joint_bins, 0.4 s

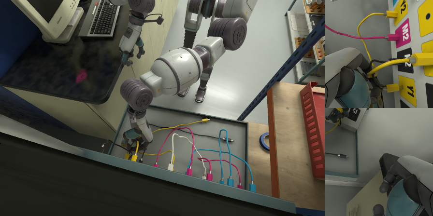R joints 83 55 -96 128 32 -88 99, 559 -196 964, -1 -4 -100, 94 -34 0, 16, tips 24 33 133, 25 84 136, 9 55 93. L joints 61 -2 -35 52 13 -76 157, 945 -33 910, 68 -46 -57, 20 -64 74, 0, tips 22 -55 134, 27 -72 136, 9 -57 77. Torso joints 555. Base. Camera 1010 198 1539, -40 -25 -88, -40 91 -7

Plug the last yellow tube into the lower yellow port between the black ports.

128 128 128 128 128 128 128 35 128 128 128 128 128 128 128 128 128 129 127 128 125 128 129 127 0 128 131 130 128 125 130 128 129 130 128 128 128 128
